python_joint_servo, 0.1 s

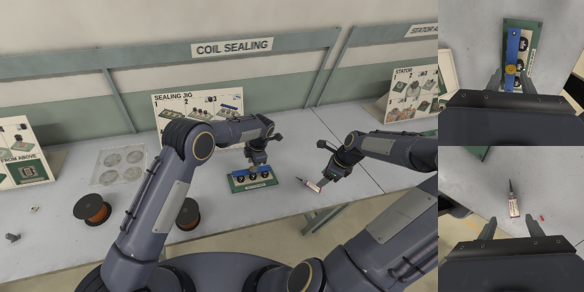R joints 35 30 7 96 -21 47 -70, 442 -416 95, 6 9 -99, 81 -59 -1, 63. L joints -35 72 2 57 -20 65 -31, 513 -146 87, -1 -1 -100, -98 -22 1, 41. Torso joints 530. Base. Head 0 49. Camera 51 -2 741, 66 0 -75, 0 -100 0
right.servo_j([0.605, 0.517, 0.127, 1.667, -0.362, 0.816, -1.217])
right.gripper.move(0.063)
left.servo_j([-0.616, 1.249, 0.043, 1.003, -0.345, 1.129, -0.533])
left.gripper.move(0.041)
torso.move(0.530)
base.move(0.000, 0.000, 0.000)
head.move(0.000, 0.852)

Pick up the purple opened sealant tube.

right.servo_j([0.765, 0.549, 0.224, 1.666, -0.228, 0.754, -1.412])
right.gripper.move(0.051)
left.servo_j([-0.595, 1.216, 0.034, 1.025, -0.299, 1.141, -0.438])
left.gripper.move(0.046)
head.move(-0.003, 0.851)
